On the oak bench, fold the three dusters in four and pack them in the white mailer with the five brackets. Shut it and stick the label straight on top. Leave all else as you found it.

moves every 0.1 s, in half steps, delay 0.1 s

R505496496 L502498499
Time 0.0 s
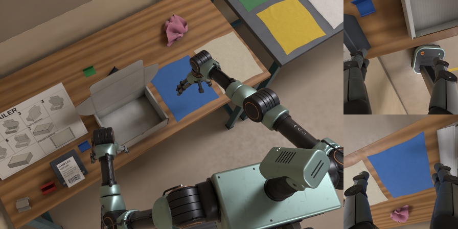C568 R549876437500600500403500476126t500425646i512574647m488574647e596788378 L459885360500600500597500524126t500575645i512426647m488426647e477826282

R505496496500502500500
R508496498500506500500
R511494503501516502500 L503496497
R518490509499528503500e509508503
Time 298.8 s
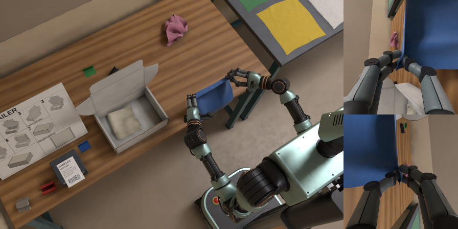C568 R589879456414538536476410537000t500493646i512505647m488503647e680870368 L545879427501538593524590463000t500506647i512494647m488495648e587870307

R472516543494502496500 L472516543495498497500
R472518543496502495500 L472518543495498497500
R472518543496502495500 L471518541495500497500
R472518543497500497500 L471518541495500497500
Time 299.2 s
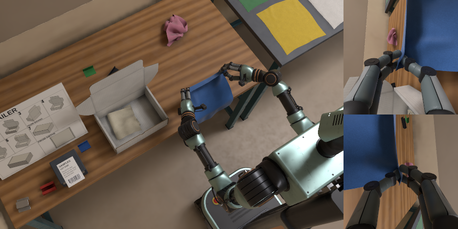C568 R584883464416541535474412540000t500493646i512505647m488503647e675870375 L540883435501541591526588460000t500506647i512494647m488495648e583870314

R472520543495500497500 L470520544493498498500
R472520543494502496500 L472520543493498498500
R472518543 L472518543495498497500
R471518541497500497500 L471518541495500497500
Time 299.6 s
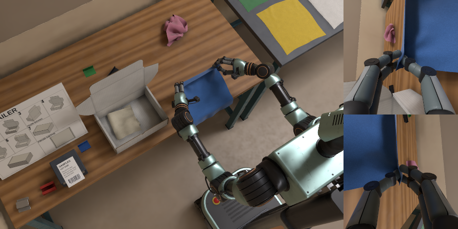C568 R578887474417545534472415544000t500493646i512505647m488503647e670868386 L534887445501545589528586457000t500506647i512494647m488495648e576868324

R473518540494500496500 L471516541495500497500
R475514540 L475514538495500497500
R480512534497502497500 L479514532
R486510521 L484510522497498499500
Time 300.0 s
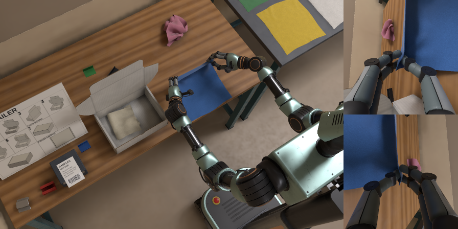C568 R572892482418547533470417546000t500493646i512505647m488503647e664864396 L528892453503548588530584454000t500506647i512494647m488495648e570865333

R491504511497500499500 L491504511
R497500503 L497498505
L500496500500500500500
hold
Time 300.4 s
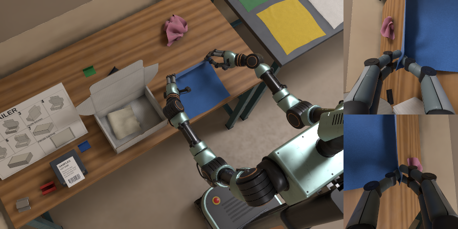C568 R570893485419549532469418548000t500493646i512505647m488503647e662862400 L526893456502548587531583453000t500506647i512494647m488495648e567863337

L501498497
hold
R503496497 L503498497
R506494492502500499500 L506494492
R510490484503500501500 L510490484
R515486476503500503500 L515486476503500501500
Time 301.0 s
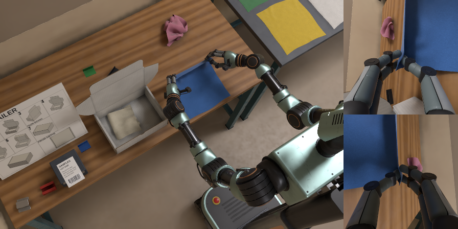C568 R571892484419549532469417547000t500493646i512505647m488503647e662862399 L527892455502549587531583453000t500506647i512494647m488495648e568863337

R521486468505500503500 L521486468505500503500
R525486462505500503500 L525488462
R527492460505500503500 L527492460503500503500
R527498462 L527498462
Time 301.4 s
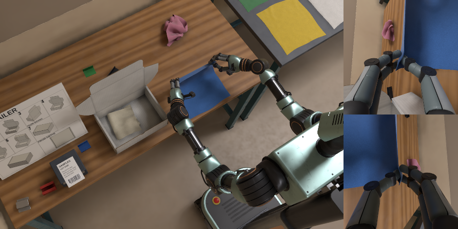C568 R575890478418546534471415544000t500493646i512505647m488503647e666865392 L531890449501547588530584455000t500506647i512494647m488495648e572866330

R527504460503500501500 L527504462504500501500
R527508460503500503500 L527508462504500501500
R527512460 L527512460
R527516460503500501500 L527514460503502503500
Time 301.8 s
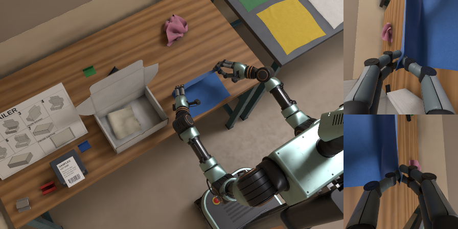C568 R580891470417544535472414543000t500493646i512505647m488503647e671868383 L536891441501545590529586457000t500506647i512494647m488495648e578869322

R525518462503500501500 L525518462
R524520465 L524520463
R522522465 L524522465
R524526465 L525526467
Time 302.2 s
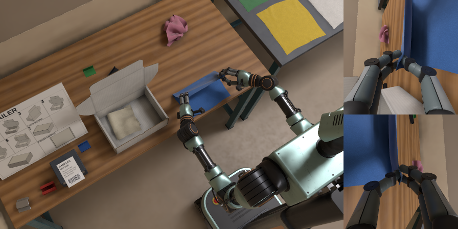C568 R585895462417543536472413541000t500493646i512505647m488503647e676870375 L541895433501544590527586458000t500506647i512494647m488495648e583870314

R521526468 L522526470
R518524473 L518526473
R514520479 L514520479
R510516486 L510514486
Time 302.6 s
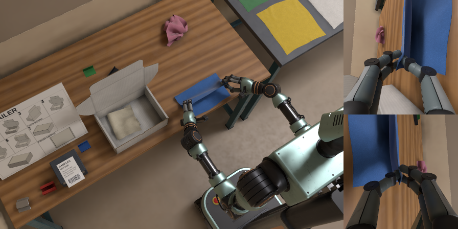C568 R589901456417543536472413542000t500493646i512505647m488503647e680870368 L545901427501543590527587458000t500506647i512494647m488495648e587870308

R506508494 L506508492
hold
hold
hold
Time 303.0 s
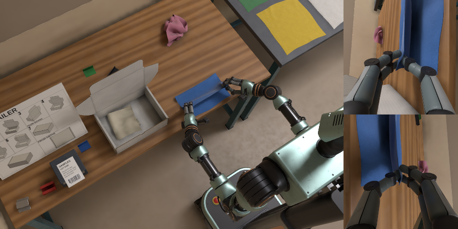C568 R590903455417543536472413541000t500493646i512505647m488503647e681870367 L546903425501544590527586458000t500506647i512494647m488495648e588870306

R501500497 L501500497
R503504495497500499500 L503502495497500499500
R505508490492500496500 L504508492494498496500
R508512487490500495500 L505512490492498494500
R510516486489498493500 L508518487489500493500
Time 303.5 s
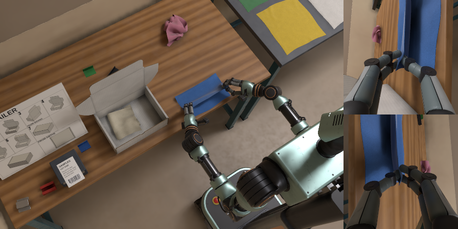C568 R591905453418547534471416545000t500493646i512505647m488503647e681870366 L547905424501547588530584455000t500506647i512494647m488495648e588870306

R510520486489498491500 L508518487487500492500
R509518489489500491500 L507518489487500492500
R507516489489500493500 L508514491489500493500
R506510492492500496500 L506510492494500496500
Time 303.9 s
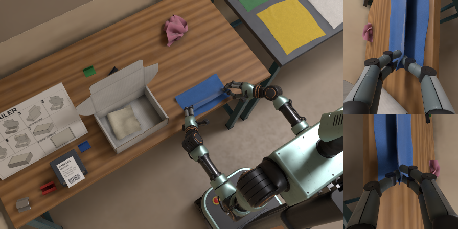C568 R593909451421554529466422552000t500493646i512505647m488503647e681870366 L548909422504554584534578448000t500506647i512494647m488495648e588870306

R504506492495500497500 L504506494497500497500
R503502495 L503502497497500499500
hold
L500498500
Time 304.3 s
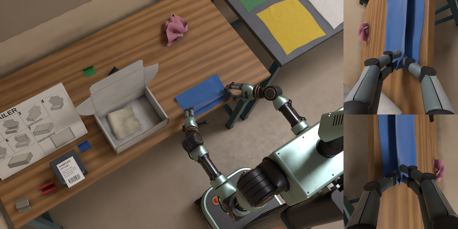C568 R593910450421555528465423553000t500493646i512505647m488503647e682870366 L549910421505556583536577447000t500506647i512494647m488495648e588870306

hold
Rt500511495i500492496m500492496
R502496499t500505496i500497497m500497497 L501496497t500494496i500504497m500505497
R503494497t500495498i500506499m500508499 L503494497t500505498i500495499m500494498
R503492497t500488500i500512500m500515500 L503492495t500513499i500488499m500487499
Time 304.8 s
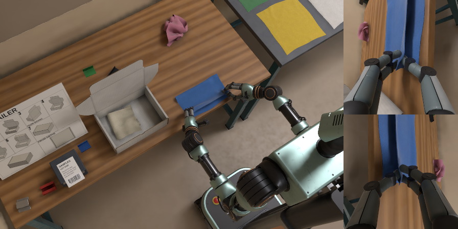C568 R593910450421555528465423553000t500493645i512506647m488504647e682870366 L549910421505555583535577447000t500506646i512493647m488494647e588870306

R503492497499500498500t500487500i500513500m500516500 L503492497t500515500i500487500m500486500
Rm500511501 L503494497t500511500i500491500
R501494497t500496500m500504500 L503494497t500504500m500496500
Ri500501500 Li500499500
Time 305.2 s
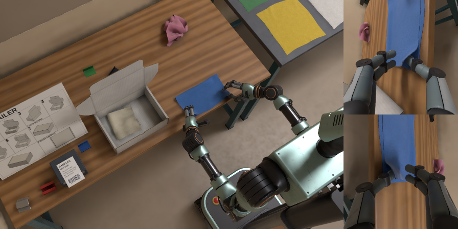C568 R594909449422556528464424554020t500481645i512518646m488518646e682870366 L549909421505556583535577447021t500520645i512482646m488482647e589870306

R503496497 L501496497500502500500
R508496493 L503496491
R515496487 L506496481
R520492479 L512492471
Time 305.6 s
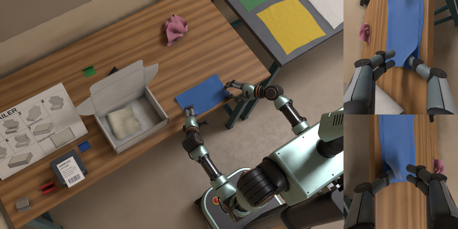C568 R594909449422556528464424554023t500480645i512519646m488519646e682870365 L549908420506556583535577446022t500520645i512481646m488481647e589870305

R525486473498500501500 L515482468499500498500
R515468480490500495500 L517468480492502490500
R503458489482498489500 L516458497484506482500
R491464499477498487500 L513466513482508478500
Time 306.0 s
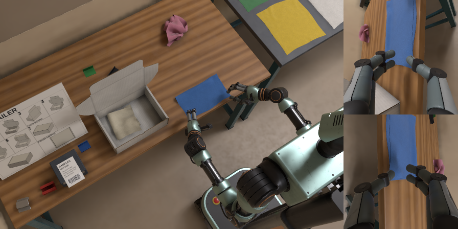C568 R598905444423558526463426556022t500480645i512519646m488519646e685870362 L552905415508557582537574444022t500520645i512481646m488481647e590870300

R487482504476498485500 L511482522482508478500
R479492513478500484500 L506496532484506478500
R471498522479500486500 L504500543487506479500
R461504534479500486500 L498506558487508479500
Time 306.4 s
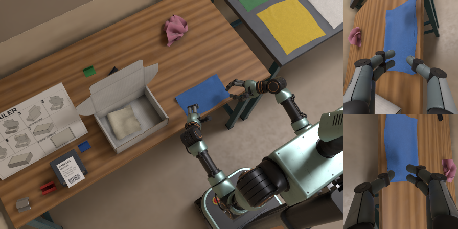C568 R595901446430570514455442568022t500480645i512519646m488519646e676870372 L555901420523565572545559433022t500520645i512481646m488481647e583870313

R456508544478500484500 L495510567487508479500
R450512548480500485500 L490514573487506481500
R456516544486500488500 L490516566489504485500
R466512532489500491500 L493510549492504490500
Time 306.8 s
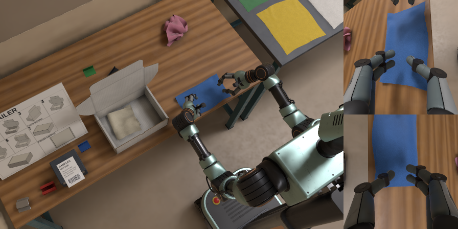C568 R586903454437578504450456575022t500480645i512519646m488519646e666867385 L554904433534567565549547426022t500520645i512481646m488481647e576868327

R479506520494502494500 L497506528496502493500
R492502509 L499502511
R498498501500500500500
hold
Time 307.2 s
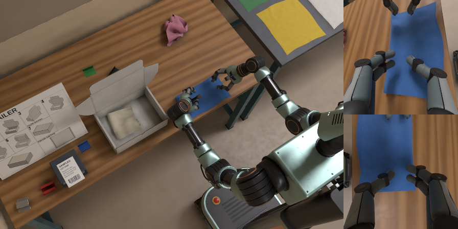C568 R581906459441581500449463578022t500480645i512519646m488519646e661864393 L553906440540568562550541424022t500520645i512481646m488481647e571864336

R502498499
hold
R502502499 L500502500
R502504499 L500506500
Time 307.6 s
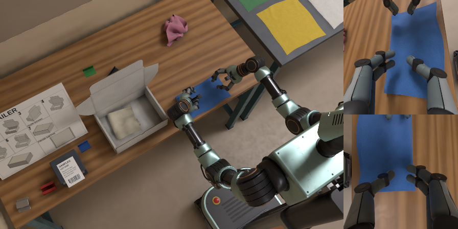C568 R581906459441580499449463577022t500480645i512519646m488519646e661863393 L553906440539568562550541424022t500520645i512481646m488481647e571864336

R503512501 L501512502
R501518504499500503500 L501516502
R501520504 L503518503
R503518503 L503518503
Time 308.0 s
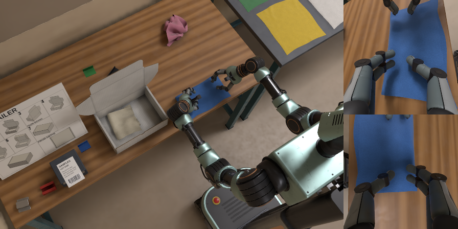C568 R581909460440580499449463578022t500480645i512519646m488519646e661863394 L553909441539568562550541424022t500520645i512481646m488481647e571864336

R503514501 L501514502
R500508500501500502500 L500508500
hold
L501502497498500501500
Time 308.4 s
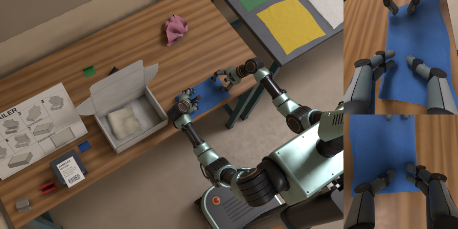C568 R581912460439579499449462578022t500480645i512519646m488519646e662863395 L553912442540568562550541424022t500520645i512481646m488481647e571864337

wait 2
Rt500499501 Lt500502501
R499502498
R499504498500498500500 L499504498
R501502496 L497504503501500502500
R503502495 L494502506t500503501
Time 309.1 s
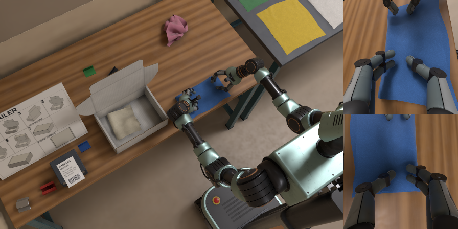C568 R581912460439579499449462577021t500481645i512519646m488519646e662863395 L553912441540568562550540424021t500519645i512481646m488481647e571863338

R504502492t500497501 L493502511503500501500
R503502491 L492502513
R504502488498500501500t500495501 L490502516
R504502486 L491502518
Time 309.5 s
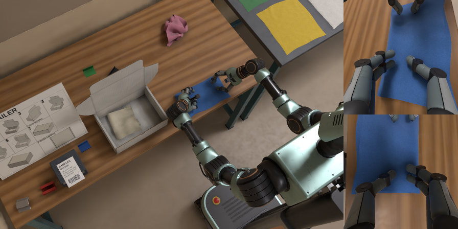C568 R582912459439579498449462577020t500482645i512519646m488519646e662864394 L551912444539567563550541424022t500520645i512481646m488481647e569862340

R504502486499500503500t500495502 L492502520503500501500
R503502484499498503500t500494502 L492502520t500503501
R503502482497498503500 L492502520503500501500
R501502479497498503500 L492502521503500501500
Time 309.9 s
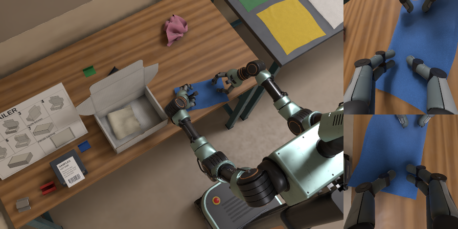C568 R582912456438578497449462577021t500481645i512519646m488519646e663865392 L549911448539567563550542424022t500520645i512481646m488481647e566859344

R501504477496498506500t500494502 L493502523504502501500
R498504475496496506500 L495502523
R498504475496496506500 L498502520504500499500
R495502472494496506500 L502502520504500499500t500502501
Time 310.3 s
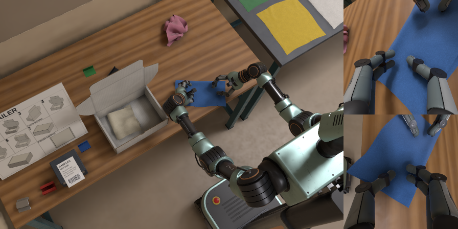C568 R582912453435576495449462577021t500481645i512519646m488519646e664865390 L548911452540565564549544425022t500520645i512481646m488481647e564857348

R495502472494496508500t500494501 L502502518504502499500
R493504473494496508500t500494501 L506502517504502499500
R493504473494496508500 L507502515504502499500
R491502471492496509500 L509502514504502499500
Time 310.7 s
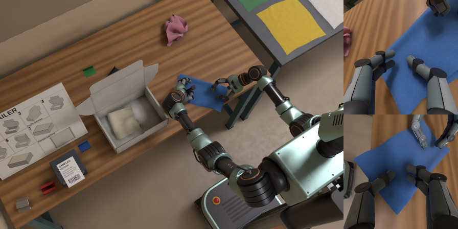C568 R581912448432572490449463577022t500480645i512519646m488519646e665866388 L548911456542563565549545425022t500520646i512481646m488481647e562854351

R491502471493494511500 L510500511506502498500
R491502471495494510500 L513502508
R491502473494496508500t500496501 L515502508504502499500
R489502474492496509500 L515500508504502499500
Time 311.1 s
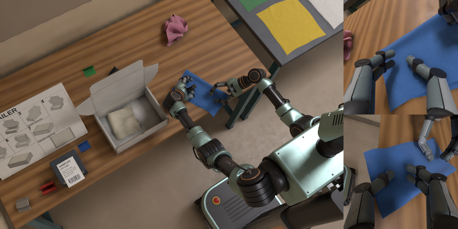C568 R578912442427567484449462577023t500479646i512519646m488519646e666867386 L550911459543561567549547426022t500520646i512481646m488481647e562852353

R488502477492496509500t500497501 L515500506506502498500
R489502478494496508500 L514500504
R489502480496496508500 L515502501503502497500
R490502482496496508500t500497501 L513502500
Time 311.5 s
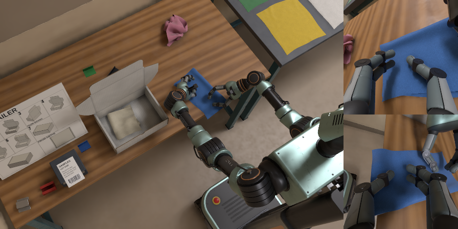C568 R576912438424562480449463578023t500479646i512519646m488519646e665867384 L552911460545558568548548427022t500520646i512481646m488481647e562852354

R493500485496496506500t500498501 L510502499502502499500
R494500487496496506500 L510502499502502499500
R496500493 L508500499502500499500
hold
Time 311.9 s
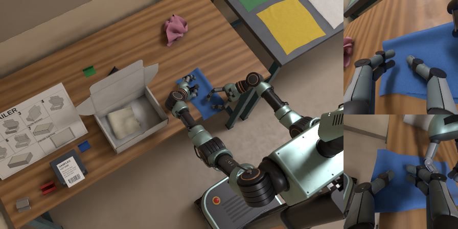C568 R574912435422558476449463577023t500479646i512519646m488519646e665867384 L554911461547557568548548427022t500520646i512481646m488481647e563852355

hold
Rt500498501
R501498497 Lt500503500
R504490499 L503492497
R506478498499500503500 L502480493
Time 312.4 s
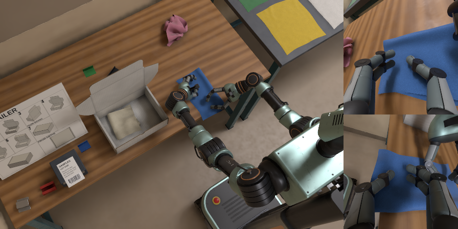C568 R574912435422557475449463577023t500479646i512519646m488519646e665867384 L554911461546556568548549427022t500520646i512481646m488481647e563852355

R511466501503502503500t500501500 L501466485503500501500t500501500
R518460498509502503500t500502499 L500458475506500504500t500498500
R528464495520504504500 L507462456509498510500
R537474492528504508500 L510472436515498514500
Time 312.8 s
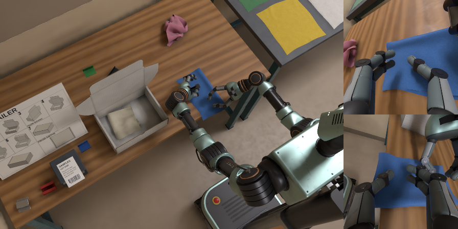C568 R576906435421557478450460577023t500479646i512519646m488519646e667868382 L554906458546556569548550428024t500522646i512481646m488481647e566856350

R544484488531506511500 L519480418518498517500
R546488485532506513500 L523484410521498518500
R544494486532506513500 L528490411521496518500
R542498486532504513500 L528494417521496518500
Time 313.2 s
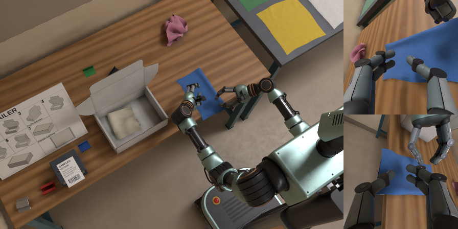C568 R584902433416554493456442568022t500480646i512519646m488519646e676870370 L557901443538552576542564435022t500520646i512481646m488481647e577867330

R540502487532504515500 L528502424523496518500
R537506486530506515500 L527506428525498519500
R535508484531506517500 L529510427525498519500
R532510483529504518500 L528512432525496519500
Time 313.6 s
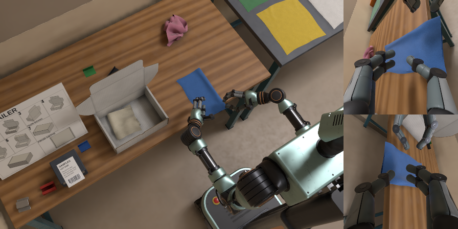C568 R592903431411546507465424554022t500480646i512519646m488519646e686869359 L562901427529544585534578448022t500520646i512481646m488481647e588870310

R530512484529504518500 L527516436525496519500
R529516484530504515500 L527518443528498520500
R524522484530504515500 L524520452527498518500
R522526484529504518500 L521528455527496518500
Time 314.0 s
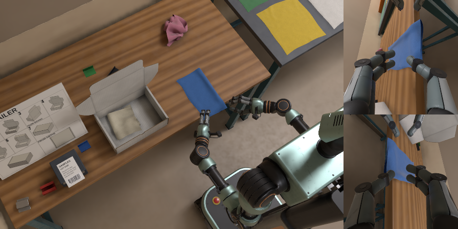C568 R599905428407532518476410537022t500480646i512519646m488519646e694867352 L567904414522531593523591464022t500520646i512481646m488481647e596868294

R518532486530502520500 L517538463527496518500
R513538489529502518500 L515546470525496519500
R503542497526502517500 L508548487523496518500
R495542504521502514500 L503546501520498515500
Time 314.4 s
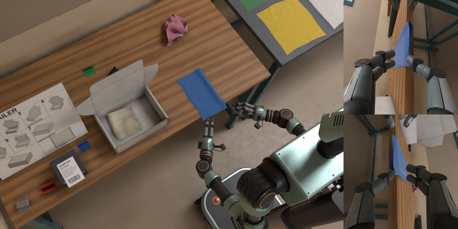C568 R602911425404516525489402518022t500480646i512519646m488519646e696867351 L571911406516515598512598483022t500520646i512481646m488481647e600867289

R489536510516502510500 L497536511514498510500
R489524510508500506500 L496522512508500506500
R493510504 L498510507
R500502500 L501502502
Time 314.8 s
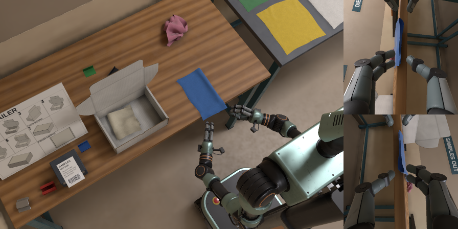C568 R601919427404505527496400506022t500480646i512519646m488519646e692869357 L571919407514506599505600493022t500520646i512481646m488481647e597868295

R501498497502500499500
hold
hold
R496500501t500496500i500505500m500504500 L501502502t500504500i500496500m500496500
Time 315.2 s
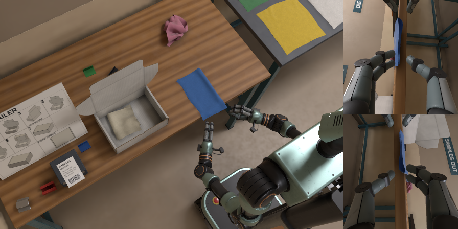C568 R600919427404505527496400505022t500480646i512519646m488519646e692869358 L571919407514506599504600494022t500520646i512481646m488481647e596869295

R492500502t500491500i500509500m500509500 L499506504t500513500i500487500m500487500
R483498506 L497506511503498501500t500513500i500487500m500486500
R477498507 L495506518i500490500m500490500
R470498510498500501500 L496502527
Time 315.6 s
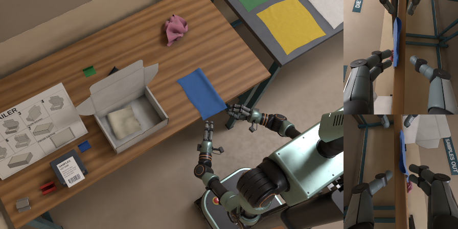C568 R599919428404505527496400505036t500473646i512525646m488525647e690869359 L571920408514505599504600494041t500530646i512472646m488472647e595869297

R466498511 L497500530
R468498511 L498500532
R471498509 L497500530
R480498504 L499498521
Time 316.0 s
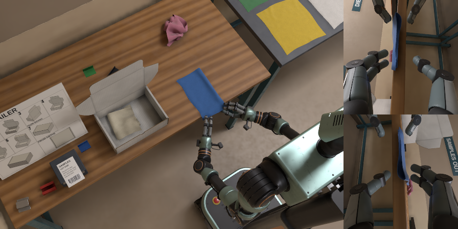C568 R592919430404505527497400506040t500471646i512528646m488528647e685870361 L570921415513505599504600495049t500534646i512467646m488467647e594870303

R490496501 L500496513
R497498499 L501498504
hold
hold
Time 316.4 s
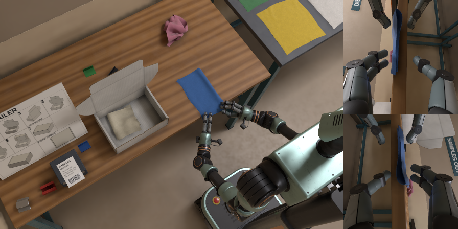C568 R589919431404505527497400506040t500471646i512528646m488528647e682870362 L570921418513505599504600495050t500534646i512467646m488467647e593870306

hold
Rt500505500i500496500m500495500
R499496498
R501492497t500505500i500496500m500495500
R501490497t500505500i500496500m500495500
